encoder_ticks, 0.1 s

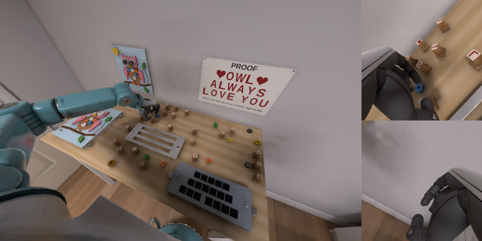R joints 82 122 -80 136 73 -47 34, 329 -473 166, 0 0 -100, 99 -17 0, 9, tips 18 29 106, 18 64 108, 7 43 74. L joints 61 69 -63 106 56 -52 32, 536 351 65, 0 1 -100, -99 16 0, 17, tips 17 -24 106, 17 -68 107, 7 -43 74. Torso joints 265. Base. Head 23 46. Camera 159 31 520, 64 27 -72, 39 -92 0
2981,3434,1137,3595,2876,1508,2432,9,18,29,106,18,64,108,7,43,74,2748,2834,1330,3248,2690,1455,2410,17,17,-24,106,17,-68,107,7,-43,74,265,0,0,2048,2308,2570

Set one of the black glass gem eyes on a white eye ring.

2982,3434,1138,3595,2878,1508,2431,9,18,30,106,18,65,108,7,43,74,2761,2761,1312,3324,2585,1359,2563,17,18,-25,107,17,-70,108,6,-43,74,264,0,0,2048,2307,2570
